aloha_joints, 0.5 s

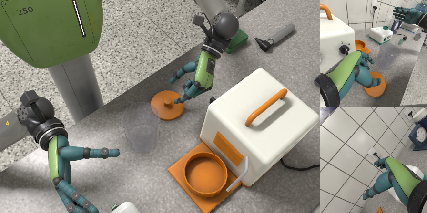R joints 34 24 -45 131 -17 -67 136, 544 -26 1180, 65 76 -4, 76 -65 3, 96, tips 15 -12 123, 21 106 124, 4 106 125, -13 107 122, -28 104 102. L joints -28 50 30 133 99 -66 17, 330 246 1020, -19 -71 -68, -96 26 0, 36, tips 15 -12 125, 15 -82 125, 7 -44 74, -10 -40 66, -21 -39 59. Camera 745 -4 1764, -45 22 -87, 43 90 1
[-0.481, 0.873, 0.517, 2.313, 1.719, -1.152, 0.305, 0.37, 0.015, -0.012, 0.125, 0.015, -0.082, 0.125, 0.007, -0.044, 0.074, -0.010, -0.040, 0.066, -0.021, -0.039, 0.059, 0.585, 0.426, -0.780, 2.285, -0.297, -1.175, 2.370, 1.00, 0.015, -0.012, 0.123, 0.021, 0.106, 0.124, 0.004, 0.106, 0.125, -0.013, 0.107, 0.122, -0.028, 0.104, 0.102]

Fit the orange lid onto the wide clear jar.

[-0.524, 0.809, 0.460, 2.252, 1.693, -1.146, 0.148, 0.38, 0.015, -0.012, 0.125, 0.015, -0.083, 0.125, 0.007, -0.044, 0.074, -0.010, -0.040, 0.066, -0.021, -0.039, 0.059, 0.585, 0.426, -0.780, 2.284, -0.298, -1.176, 2.370, 1.00, 0.015, -0.012, 0.123, 0.021, 0.106, 0.124, 0.004, 0.106, 0.125, -0.013, 0.107, 0.122, -0.028, 0.104, 0.102]
